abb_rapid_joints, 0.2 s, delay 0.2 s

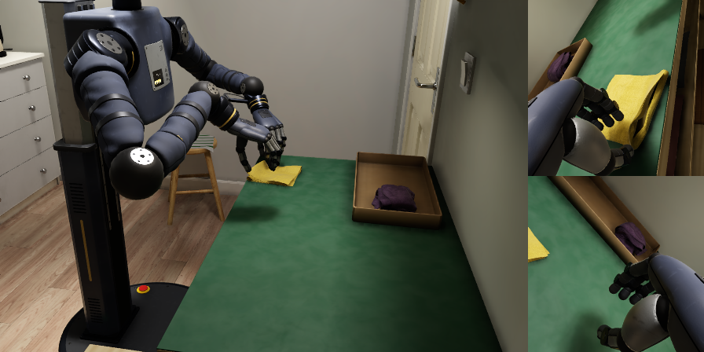R joints 47 48 -67 143 23 -86 65, 409 -106 915, 14 4 -99, 95 29 14, 42, tips 14 19 124, 21 75 126, 4 75 125, -13 76 122, -28 78 109. L joints 4 63 -29 132 61 -44 -8, 379 167 844, 10 -15 -98, -56 81 -18, 31, tips 15 -24 124, 21 -70 125, 4 -70 125, -12 -71 122, -28 -72 109. Torso joints 677. Base. Camera 605 -1211 1360, -15 91 -39, 99 17 1
T_ROB_R: MoveAbsJ [47.4,47.9,-67.5,142.9,22.6,-86.3,64.8], vmax, fine, tool0;
T_ROB_R: g_MoveTo 41.6;
T_ROB_R: Set_thumb [14.4,18.5,124.3];
T_ROB_R: Set_index [21.2,75.2,125.6];
T_ROB_R: Set_middle [4.2,75.1,125.3];
T_ROB_R: Set_ring [-12.7,75.9,121.5];
T_ROB_R: Set_little [-28.0,78.1,109.1];
T_ROB_L: MoveAbsJ [4.4,63.1,-29.4,131.8,60.8,-44.2,-8.5], vmax, fine, tool0;
T_ROB_L: g_MoveTo 31.5;
T_ROB_L: Set_thumb [15.4,-23.6,124.2];
T_ROB_L: Set_index [20.8,-69.9,125.1];
T_ROB_L: Set_middle [4.0,-70.3,125.3];
T_ROB_L: Set_ring [-12.3,-70.9,121.6];
T_ROB_L: Set_little [-27.9,-72.5,109.5];
Set_torso [676.9];
Set_base [0.0,0.0,0.0];

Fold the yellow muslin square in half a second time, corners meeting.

T_ROB_R: g_MoveTo 41.8;
T_ROB_R: Set_thumb [14.5,18.3,124.3];
T_ROB_R: Set_middle [4.2,75.2,125.2];
T_ROB_R: Set_ring [-12.7,76.0,121.5];
T_ROB_R: Set_little [-28.0,78.3,109.1];
T_ROB_L: MoveAbsJ [6.2,61.0,-31.5,130.9,58.2,-49.0,-7.3], vmax, fine, tool0;
T_ROB_L: Set_thumb [15.8,-23.9,124.1];
T_ROB_L: Set_index [20.8,-69.7,125.1];
T_ROB_L: Set_middle [4.0,-69.7,125.1];
T_ROB_L: Set_ring [-12.2,-71.0,121.6];
T_ROB_L: Set_little [-27.8,-72.3,109.5];
